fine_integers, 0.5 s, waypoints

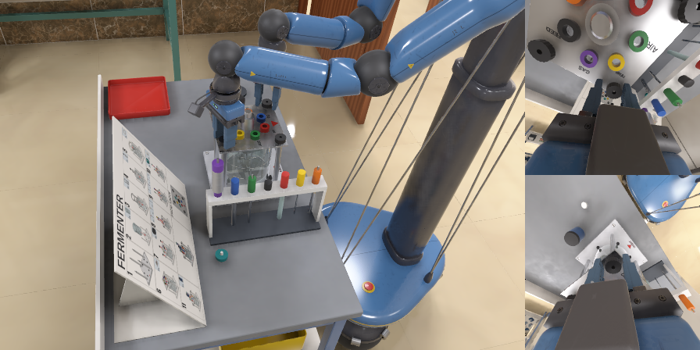R 472 -75 197, 0 0 -100, -85 52 0, 36. L 613 53 200, 0 0 -100, -38 93 0, 36. Base. Camera 778 895 959, -21 -66 -72, -97 24 7
47226,-7453,19729,15363,-27350,-22,3631,61265,5301,19990,-6003,30802,-54,3622,0,0,0

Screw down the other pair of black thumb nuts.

47211,-7481,19743,27395,-15285,18,3631,61207,5254,19985,-21085,23216,-9,3622,3,11,1
